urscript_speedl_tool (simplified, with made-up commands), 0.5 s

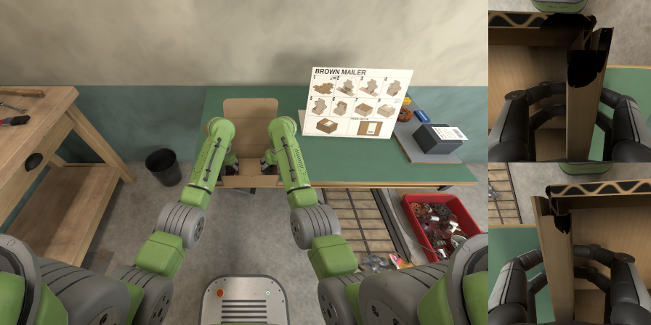R 128 699 456, 2 100 1, -100 2 0, 5, tips 18 -11 129, 18 10 129, -18 11 129, -18 -10 129. L -81 702 454, -2 100 1, -100 -2 -1, 5, tips 18 11 129, 18 -9 129, -18 -9 129, -18 12 129. Base. Head 0 54. Camera 701, 0 81 58, 100 0 0

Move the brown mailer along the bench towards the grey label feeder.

right: speedl(in_tool([0.000, 0.000, 0.013, 0.00, 0.00, 0.00]), a=5)
right: rq_move(255)
right: set_thumb([0.000, -0.001, 0.001])
right: set_index([0.000, 0.002, 0.001])
right: set_middle([0.000, 0.000, 0.001])
right: set_ring([0.000, -0.002, 0.003])
left: speedl(in_tool([0.001, 0.001, -0.001, 0.00, 0.00, 0.00]), a=5)
left: rq_move(255)
left: set_thumb([0.000, 0.000, 0.000])
left: set_index([0.000, 0.000, 0.000])
left: set_middle([0.000, 0.000, 0.000])
left: set_ring([0.000, 0.000, 0.000])
set_base([0.000, 0.000, 0.000])
set_head([0.00, 0.00])
